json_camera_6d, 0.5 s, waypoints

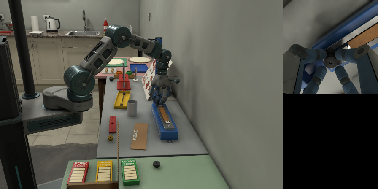R 105 32 1287, -3 92 38, -96 8 -27, 32, tips 0 -25 157, 25 0 157, 0 26 157, -25 0 157. Base. Camera 608, 3 -92 -39
{"arm": {"position": [0.105, 0.032, 1.287], "rotation": [0.276, 0.375, -0.885, -0.961, 0.078, -0.266], "gripper": 0.032, "thumb": [0.000, -0.025, 0.157], "index": [0.025, 0.000, 0.157], "middle": [0.000, 0.026, 0.157], "ring": [-0.025, 0.000, 0.157]}, "base": [0.000, 0.000, 0.000]}

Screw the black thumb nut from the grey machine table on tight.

{"arm": {"position": [0.105, 0.031, 1.287], "rotation": [-0.368, 0.343, -0.864, -0.929, -0.169, 0.328], "gripper": 0.022, "thumb": [0.000, -0.021, 0.157], "index": [0.016, 0.000, 0.155], "middle": [0.000, 0.018, 0.155], "ring": [-0.018, 0.000, 0.156]}, "base": [0.000, 0.000, 0.000]}
